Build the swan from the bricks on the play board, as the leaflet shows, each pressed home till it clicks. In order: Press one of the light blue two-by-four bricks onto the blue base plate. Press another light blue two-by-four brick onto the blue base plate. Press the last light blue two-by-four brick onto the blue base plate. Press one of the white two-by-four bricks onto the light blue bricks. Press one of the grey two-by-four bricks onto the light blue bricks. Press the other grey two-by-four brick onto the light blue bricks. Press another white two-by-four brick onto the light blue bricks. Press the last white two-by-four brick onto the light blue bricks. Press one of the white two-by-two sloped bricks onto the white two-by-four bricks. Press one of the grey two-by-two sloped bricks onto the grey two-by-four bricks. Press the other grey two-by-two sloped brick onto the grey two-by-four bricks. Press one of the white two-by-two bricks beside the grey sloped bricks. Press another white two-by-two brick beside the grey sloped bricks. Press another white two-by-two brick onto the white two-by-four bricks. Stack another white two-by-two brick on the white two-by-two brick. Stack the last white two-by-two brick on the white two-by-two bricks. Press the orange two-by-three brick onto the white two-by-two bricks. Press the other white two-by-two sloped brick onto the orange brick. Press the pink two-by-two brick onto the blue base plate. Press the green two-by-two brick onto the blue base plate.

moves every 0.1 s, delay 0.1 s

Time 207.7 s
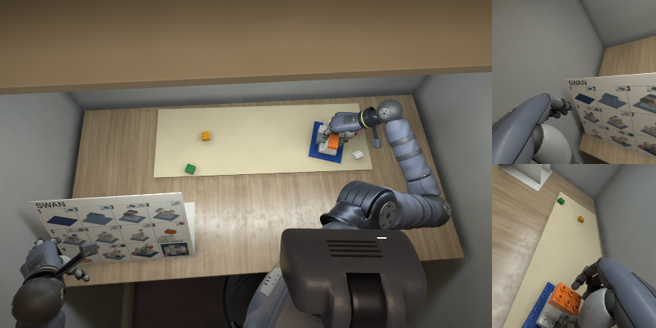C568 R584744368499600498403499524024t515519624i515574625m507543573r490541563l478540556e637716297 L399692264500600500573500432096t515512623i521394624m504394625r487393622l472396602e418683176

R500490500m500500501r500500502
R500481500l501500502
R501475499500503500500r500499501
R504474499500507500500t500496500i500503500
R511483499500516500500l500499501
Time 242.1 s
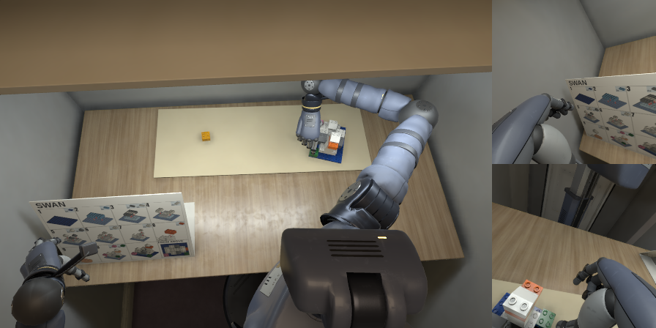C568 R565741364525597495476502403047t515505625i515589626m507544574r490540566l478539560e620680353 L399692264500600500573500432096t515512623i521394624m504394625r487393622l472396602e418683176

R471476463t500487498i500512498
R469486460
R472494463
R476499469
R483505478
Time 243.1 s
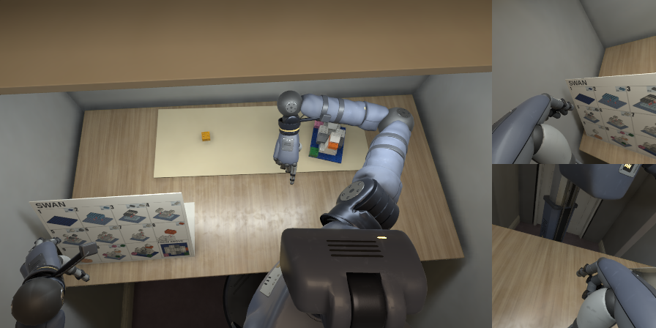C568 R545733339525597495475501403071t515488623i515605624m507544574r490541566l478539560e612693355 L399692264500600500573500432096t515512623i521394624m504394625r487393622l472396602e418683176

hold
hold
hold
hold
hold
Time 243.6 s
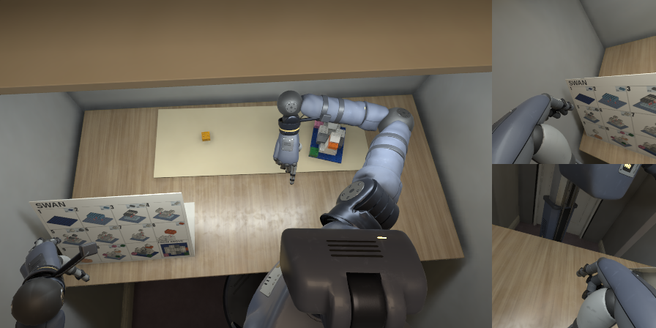C568 R545733339525597495475501403071t515488623i515605624m507544574r490541566l478539560e612693355 L399692264500600500573500432096t515512623i521394624m504394625r487393622l472396602e418683176

hold
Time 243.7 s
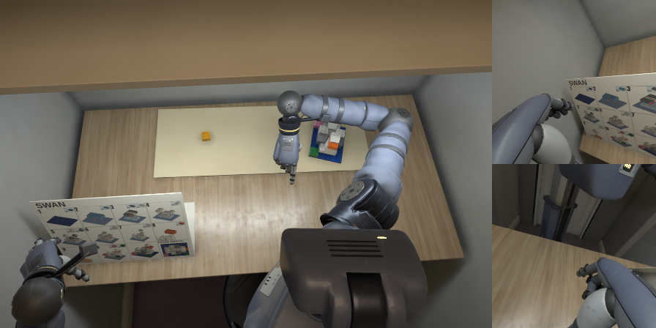C568 R545733339525597495475501403071t515488623i515605624m507544574r490541566l478539560e612693355 L399692264500600500573500432096t515512623i521394624m504394625r487393622l472396602e418683176

hold
hold
hold
hold
hold
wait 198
done
